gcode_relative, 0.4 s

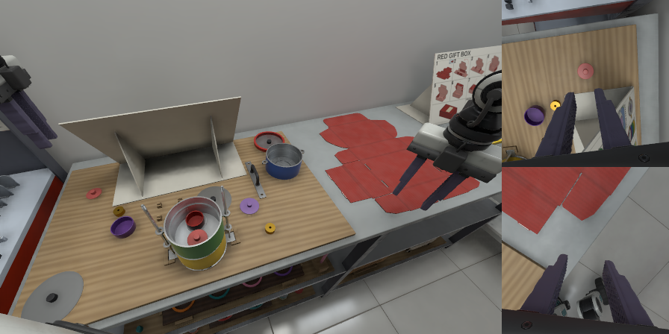R 517 -289 140, 0 0 -100, -54 -84 0, 49. L 429 586 229, -1 0 -100, 86 51 -1, 26. Base. Head 13 45. Camera 150 18 530, 69 15 -71, 22 -98 0

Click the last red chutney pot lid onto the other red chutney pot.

T2 G91 G1 X-0.4 Y-0.1 Z-95.3 A-0.2 B-0.2 C0.1 S26.4
